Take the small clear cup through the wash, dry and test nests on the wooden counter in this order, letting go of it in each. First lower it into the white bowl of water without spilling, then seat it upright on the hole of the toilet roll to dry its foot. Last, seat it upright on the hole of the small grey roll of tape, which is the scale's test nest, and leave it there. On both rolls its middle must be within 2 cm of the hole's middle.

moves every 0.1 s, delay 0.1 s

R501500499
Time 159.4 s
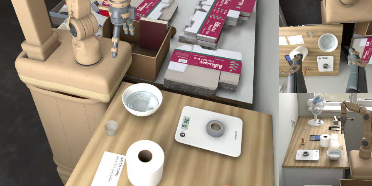C546 R484612419500600500532500595106t500437622i510562623m490562623e450567458

R499506495500502500500t500506500i500494500m500494500
R497516490500504500500t500512500i500489500m500489500
R494527483500507500500t500511500i500489500m500489500
R492538477500510500500t500509499i500490499m500490499
R491544474500511500500t500507499i500490499m500490499
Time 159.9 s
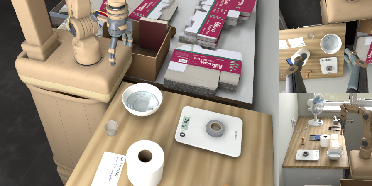C546 R481623413500600500542500591086t500449623i510550624m490550624e451567456

R490547473500510500500t500506500i500490500m500490500
R490548473500510500500t500506500i500495500m500495500
R490548473499510500500t500506500i500496500m500496500
R490549473499509500500t500498500i500497500m500497500
R491550475499508500500t500501501i500494500m500494500
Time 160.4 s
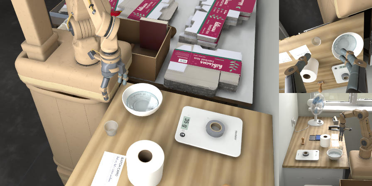C546 R476647400500600501556499583069t500457622i510541623m490541623e454570446

R492548478499507501500t500502500i500499500m500499500
R493545481499505501500i500499500m500499500
R495536487499503500500t500503499i500502500m500502500
R498523493
R500512497499501500500
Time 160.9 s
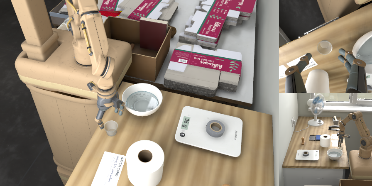C546 R472670390500600501564499577065t500459622i510538623m490538623e458579429

hold
hold
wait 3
R501501499
hold
R501500499
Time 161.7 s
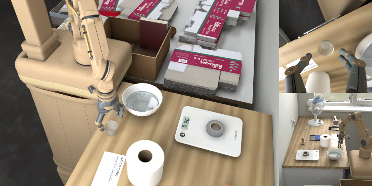C546 R472672390500600500565500576065t500460622i510539623m490539623e459580428

hold
hold
R500511500t500503500i500497500m500497500
R500521500t500502500i500498500m500498500
R500521500t500506500i500495500m500495500
R501516500t500503500i500497500m500497500
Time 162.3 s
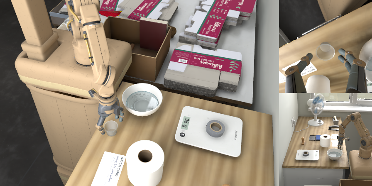C546 R472679390500600500565500576060t500462622i510537623m490537623e460583424

R501509500t500503500i500496500m500496500
Rt500500501i500499500m500499500
hold
Rt500503500i500497500m500497500
Rt500509500i500492500m500492500
Rt500512500i500489500m500489500
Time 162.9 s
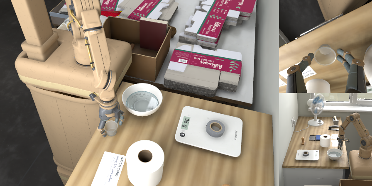C546 R472681390500600500565500576053t500466622i510533623m490533623e460584423

Rt500503500i500497500m500497500
Rt500506498i500495499m500495499
Ri500495499
Rt500506499i500494499m500495499
Ri500494499
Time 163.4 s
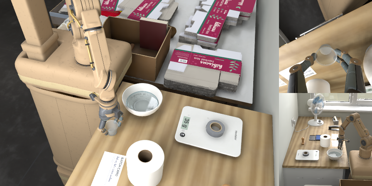C546 R472681390500600500565500576039t500473622i510527623m490526623e460584423

hold
hold
R501490500
R502478501500501500500
R507467506500502500500
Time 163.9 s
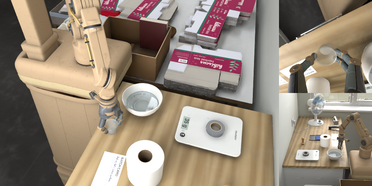C546 R472676390500600500565500576039t500473622i510527623m490525623e459582426

R513461513
R522465522
R530473529
R535484534
R536493536501499500500
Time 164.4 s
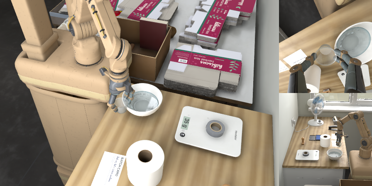C546 R483660401500600499566501575039t500473622i510527623m490525623e460574438

R534499534
R530502530501498499500
R522502522
R514501513
R507501505
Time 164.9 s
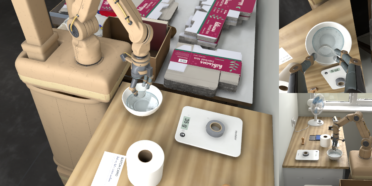C546 R499660417500600499564501577039t500473622i510527623m490525623e465573445

hold
hold
R500500499
R500502499
R500511499
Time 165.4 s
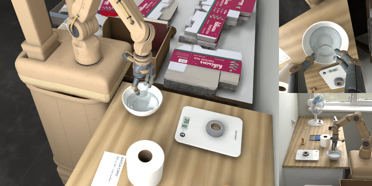C546 R500660417500600500564500577039t500473622i510527623m490525623e466573446

R501520499
R501525499
R500525499
R500520498
R500513499t500504499i500496500m500498500
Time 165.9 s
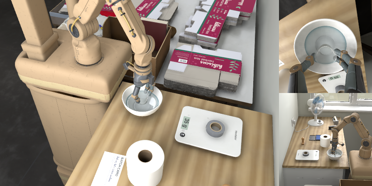C546 R500672417500600500564500577039t500473622i510527623m490525623e471577441

R500506499t500501500i500499500m500499500
Rt500499500i500501500m500501500
R500500499t500499500i500501500m500501500
Rt500498500i500502500m500502500
Rt500497500i500503500m500503500
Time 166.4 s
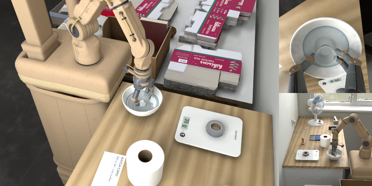C546 R500674417500600500564500577042t500471622i510528623m490527623e472578441

Rt500494500i500506500m500506500
Rt500490500i500510500m500511500
Ri500508500
hold
hold
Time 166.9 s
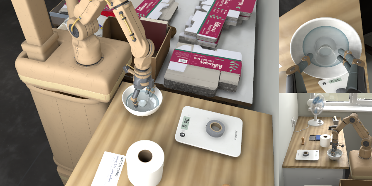C546 R500674417500600500564500577061t500462622i510537623m490537623e472578441

hold
hold
hold
R500500500499500499500t500501500i500499500m500499500
R500500500497500496500t500505500i500496500m500496500
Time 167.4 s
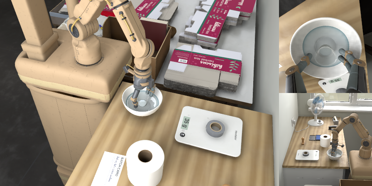C546 R500674417501600499564500577063t500461622i510538623m490538623e472578441

R499499500495500494500t500502500i500498500m500497500
R499498500494500492500t500502500i500498500
R499498501492500490500t500506500i500495500m500495500
R498499501492500490500t500501500i500499500m500499500
R499499501493500491500m500501500
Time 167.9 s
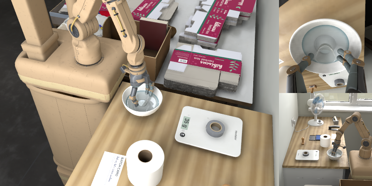C546 R499673418517598486564500577053t500466622i510534623m490533623e467574445

R499499500494500493500m500502500
R499499500496500495500
R500500499498500497500t500499500
R500500499499500499500
hold
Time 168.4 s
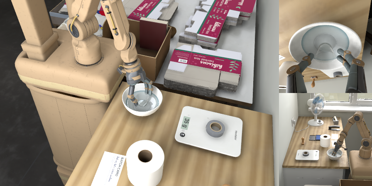C546 R499672418525595479564500577056t500464622i510535623m490535623e465572446

hold
Rt500503500i500497500m500497500
Rt500508500i500492500m500491500
Rt500509500i500492500
Rt500504500i500497500m500497500
Ri500498500
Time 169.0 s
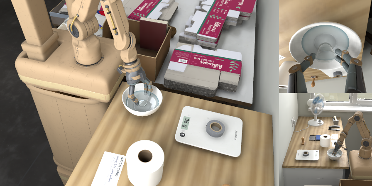C546 R499672418525595479564500577043t500471622i510528623m490529623e465572447

Ri500495500
hold
Rt500502500i500499500m500499500
Rt500507499i500498499m500496500
Rt500508498i500497499m500495499
Ri500495499
Rt500506499i500494499m500495499
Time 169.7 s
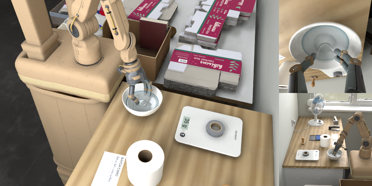C546 R499672418525595479564500577041t500472622i510528623m490528623e465572447

hold
hold
R501491497500501500500
R501480493500502500500
R501473481500505500500
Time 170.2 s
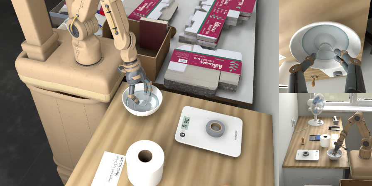C546 R499671418525595479564500577041t500472622i510527623m490528623e464572447

R502470469500508500500
R502473459500510500500
R502479453500511500500
R503485449500511500500
R503489448500511500500
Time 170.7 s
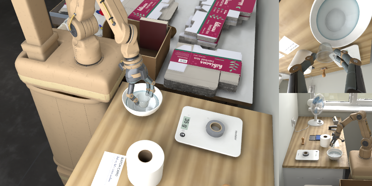C546 R500655398521595476576499565041t500472622i510527623m490528623e461572444

R503492447499510500500
R503494447499509500500
R503496447499508500500
R503497447499507500500
R503499451499506500500
